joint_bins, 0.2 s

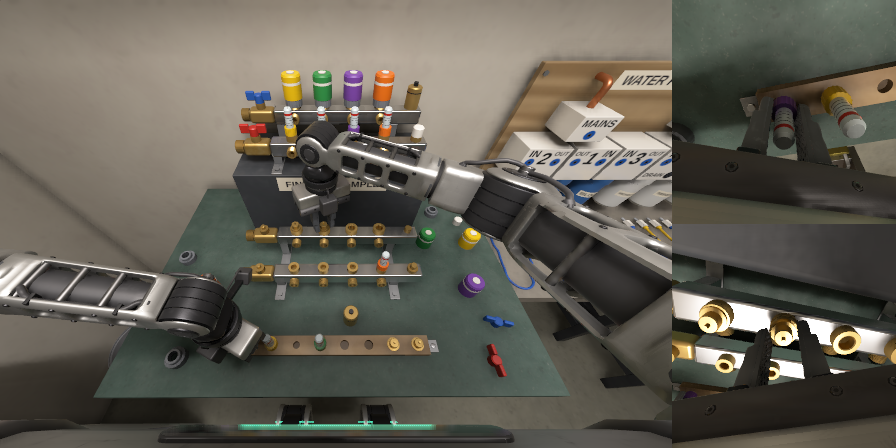R joints 70 5 -78 74 68 -94 41, 463 30 919, 0 0 -100, 43 -90 0, 27. L joints 66 55 -113 138 47 -74 67, 222 182 834, 0 0 -100, -42 -91 0, 23. Torso joints 463. Base. Head 0 50. Camera 117 0 1331, 64 0 -77, 0 -100 0

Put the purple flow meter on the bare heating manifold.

128 128 128 128 128 128 128 73 128 128 128 128 128 128 128 1 128 128 128 128 128 128
